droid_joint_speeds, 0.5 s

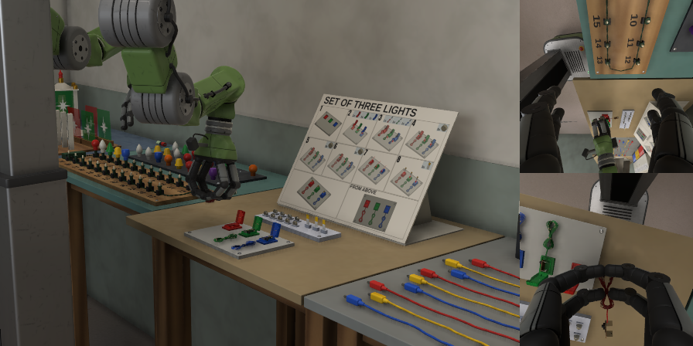R joints -29 -18 38 75 135 133 61, 335 -37 61, -20 -3 -98, -17 99 0, 0, tips 18 -8 130, 18 5 130, -18 10 130, -18 -10 130. L joints 25 -30 77 57 133 156 -93, 401 261 200, -6 -37 -93, 99 -14 -1, 126, tips 18 74 147, 18 -74 147, -18 -74 147, -18 74 147. Torso joints 839. Base. Camera -715 -1334 489, 66 72 -21, 73 -68 0

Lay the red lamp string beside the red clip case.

[0.18, -0.42, -0.09, 0.44, 0.13, -0.13, 0.37, 1.00, 0.000, 0.000, 0.000, 0.000, 0.000, 0.000, 0.000, 0.000, 0.000, 0.000, 0.000, 0.000, 0.00, 0.02, -0.01, -0.01, 0.00, 0.00, 0.00, 0.00, 0.000, 0.000, 0.000, 0.000, 0.000, 0.000, 0.000, 0.000, 0.000, 0.000, 0.000, 0.000, 0.000, 0.000, 0.000, 0.000]
